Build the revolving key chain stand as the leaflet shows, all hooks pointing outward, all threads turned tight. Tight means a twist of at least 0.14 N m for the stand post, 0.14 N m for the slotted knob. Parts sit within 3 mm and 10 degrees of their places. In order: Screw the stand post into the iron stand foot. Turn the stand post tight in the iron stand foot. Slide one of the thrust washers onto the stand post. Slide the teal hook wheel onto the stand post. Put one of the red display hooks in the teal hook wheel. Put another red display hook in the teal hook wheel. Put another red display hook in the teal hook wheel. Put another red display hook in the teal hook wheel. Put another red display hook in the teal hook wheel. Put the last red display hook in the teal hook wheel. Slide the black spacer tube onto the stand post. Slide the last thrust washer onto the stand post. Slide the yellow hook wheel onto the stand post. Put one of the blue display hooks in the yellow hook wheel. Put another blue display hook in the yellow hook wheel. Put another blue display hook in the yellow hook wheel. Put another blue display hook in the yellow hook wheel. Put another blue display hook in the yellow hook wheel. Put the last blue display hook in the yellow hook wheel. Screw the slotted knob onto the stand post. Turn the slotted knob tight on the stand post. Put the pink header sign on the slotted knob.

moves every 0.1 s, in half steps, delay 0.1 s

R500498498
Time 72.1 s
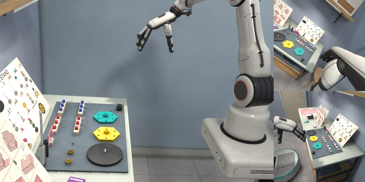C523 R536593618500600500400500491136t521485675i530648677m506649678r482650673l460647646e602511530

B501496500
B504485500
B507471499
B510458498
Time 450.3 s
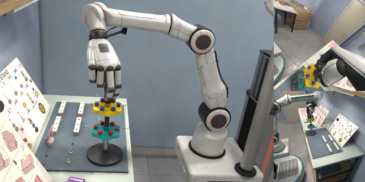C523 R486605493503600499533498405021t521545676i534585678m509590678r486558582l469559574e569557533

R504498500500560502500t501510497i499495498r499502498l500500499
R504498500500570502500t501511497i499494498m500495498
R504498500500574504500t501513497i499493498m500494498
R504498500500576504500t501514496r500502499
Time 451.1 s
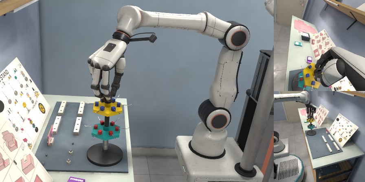C523 R487605493502600498442499419020t521546676i534585678m509590678r486561579l469559573e603552537

R502498502502562504500
R502498500502560504500
R502498500502558502500
R500498502502556502500
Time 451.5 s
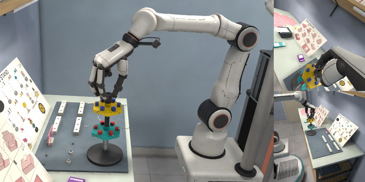C523 R487605492500600498411499454020t521546676i534585678m509590678r486561579l469559573e613553540

R500498502502556500500
R500498502502560500500
R500498502504564500500
R500498502504566500500
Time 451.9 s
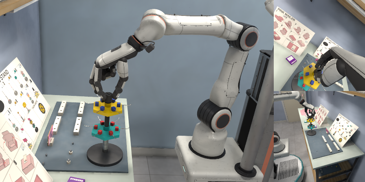C523 R486605492499600498400499502020t522546676i534585678m509590678r486561579l469559573e614553542

R500498502502570498500
R498498502502574498500
R498498502502574498500
R498500502502574498500
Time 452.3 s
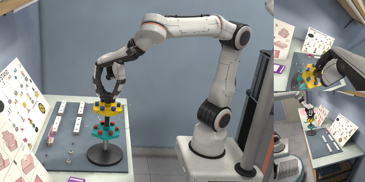C523 R486605492498600499415498553020t522546676i534585678m509590678r486561579l469559573e605552539

R500500502502572498500
R500500502502570496500
R498500502502562496500
R500502502500552496500
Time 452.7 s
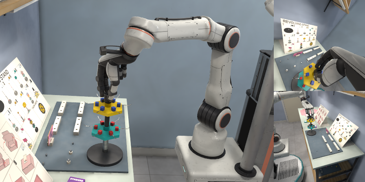C523 R485605492497600501449498586020t522546676i534585678m509590678r486561579l469559573e591553528

R500502502500536496500
R500502502500524496500
R502502502500512498500t502513497m500493497
hold
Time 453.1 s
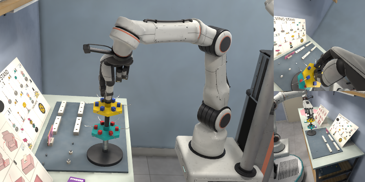C523 R485605492498600502478498598020t521546676i534585678m509590678r486561579l469559573e581555521

hold
hold
R502500502500498498500t501508497i499495498m500495498
R504500502500496498500t500502500i500499500m500499500
R504500502500488500500t500499500i500501500m500501500
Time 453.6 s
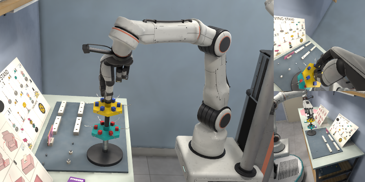C523 R485605492499600502478498598020t522546676i534585678m509590678r486561579l469559573e581555521

R504500502500478500500t500499500i500502500m500502500
R504500502498466500500t500498500i500502500m500502500
R502498502498454500500t499498500i500502500m500503500
R504496504498440500500t499493500i500509500m500507500r500499502l500499502
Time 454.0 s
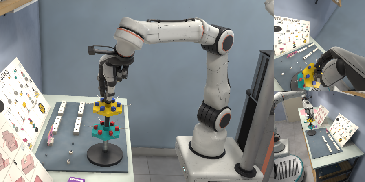C523 R485606492499600502464498593025t522544676i534588678m509592678r486561579l469559573e585554524

R504496502498430502500i499509500m500505500r500495505l500499504
R504496504498424502500i499506500m500502500r500499507l500498504
R504496502498424502500r500499505l501498507
R504496502498424504500r500499503l501499505
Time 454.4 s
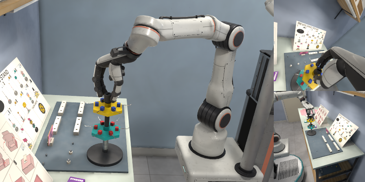C523 R486606492500600501424499565038t521537677i534596678m509598678r486558584l469558576e598552534

R504496504496426504500r499501505l500501504
R504496504496428504500r499501505l501500502
R504496504496430504500r500501504l501500502
R502496504498434504500
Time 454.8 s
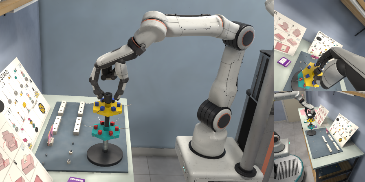C523 R486606492500600500401500515038t521537676i533596678m509597678r485559590l469557582e610552542

R502496504498440504500r500499502l500499502
R502496504496442502500
R500498504496444502500
R500498504498444502500r500499501l501500501
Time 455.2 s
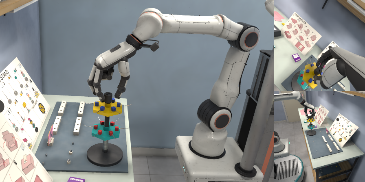C523 R487605492500600499405500468038t521537676i533596678m509597678r486558593l469556584e614553541

R500498504498442502500
R500496504498440500500
R498498504498440500500
R498498504498436500500
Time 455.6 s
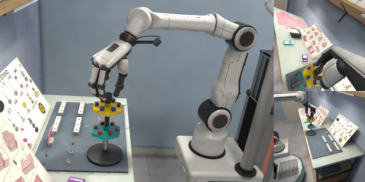C523 R487605493500600499423499436038t521537676i533596678m509597678r486557594l470556585e609552538

R498500504498430500500
R498500504498426498500
R498498502498426498500
R498498504498426498500
